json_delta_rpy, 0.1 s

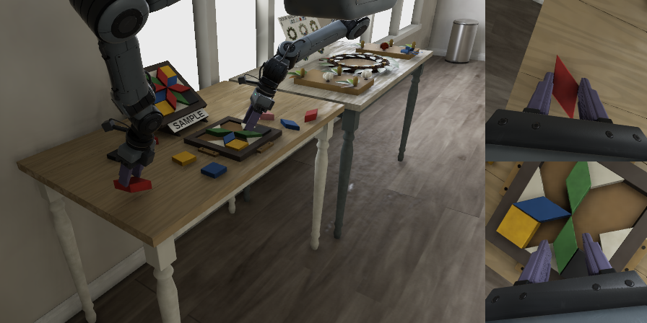R 343 -41 63, 31 33 -89, 73 -68 0, 49. L 357 446 68, 39 11 -91, 26 -97 0, 39. Base. Camera -481 926 603, 58 -66 -48, -76 -65 -2

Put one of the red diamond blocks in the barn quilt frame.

{"right": {"position": {"x": -4.4, "y": -17.0, "z": 0.5}, "rotation": {"roll": -0.3, "pitch": 0.0, "yaw": -3.4}, "grip": 0.64}, "left": {"position": {"x": -1.1, "y": -20.5, "z": 5.9}, "rotation": {"roll": 0.1, "pitch": 0.0, "yaw": -2.3}, "grip": 0.32}}
